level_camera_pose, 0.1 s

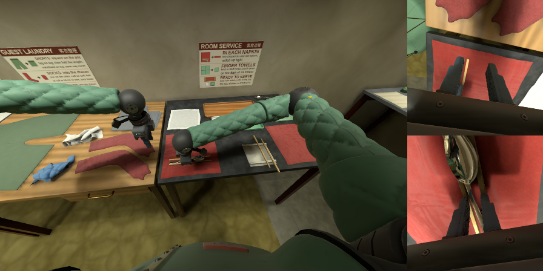R -84 605 405, -3 97 25, 10 25 -96, 18. L -247 470 411, 1 100 1, -11 -1 99, 35. Base. Head -7 46. Camera 1431, 0 72 69, 100 0 0
R479651351497597525510525404018 L438618353501600501489499599035 B500500500 E500500

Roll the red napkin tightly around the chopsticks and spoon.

R479649351 L438618353500600501489499599035
